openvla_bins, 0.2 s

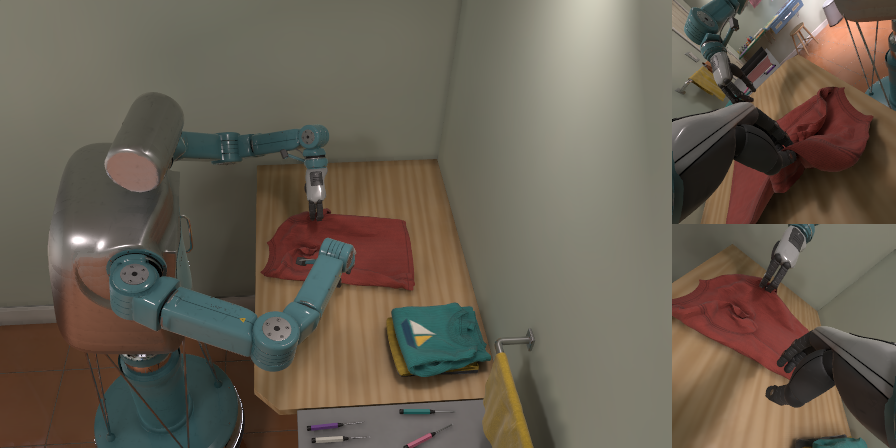R 14 134 1760, -2 70 71, 31 -67 67, 34, tips 15 22 125, 21 71 125, 4 71 125. L -63 -27 1938, -2 72 69, -17 -68 71, 0, tips 15 -40 123, 21 -55 124, 4 -55 123. Base. Camera 2220, 2 -71 -71

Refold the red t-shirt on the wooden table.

128 128 128 128 128 128 90 128 128 128 128 128 128 128 128 128 128 136 123 140 129 129 0 128 128 128 128 128 128 128 128 128 128 128 128
